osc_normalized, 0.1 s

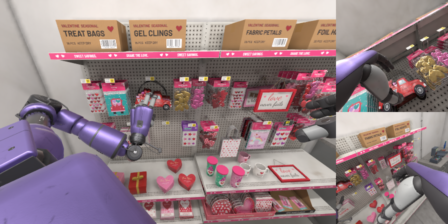R 550 -11 1660, 9 75 -65, 99 -12 -1, 168, tips 26 -19 216, 37 182 218, 7 183 219, -22 184 213, -49 181 180. L 647 697 1455, 84 54 -1, -5 5 -100, 120, tips 27 -9 218, 41 -154 219, 11 -155 219, -17 -70 116, -38 -68 104. Camera 104 62 1816, 66 61 -44, 67 -74 -1

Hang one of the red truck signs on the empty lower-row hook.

[0.000, 0.000, 0.000, 0.000, 0.000, 0.000, -1.00, 0.000, 0.000, 0.000, 0.000, 0.000, 0.000, 0.000, 0.000, 0.000, 0.000, 0.000, 0.000, 0.000, 0.000, 0.000, 0.091, 0.055, 0.001, 0.000, -0.001, 0.014, -0.36, 0.000, 0.024, 0.000, 0.000, -0.012, 0.000, 0.000, -0.012, 0.000, -0.006, 0.000, 0.019, 0.000, 0.000, 0.019]
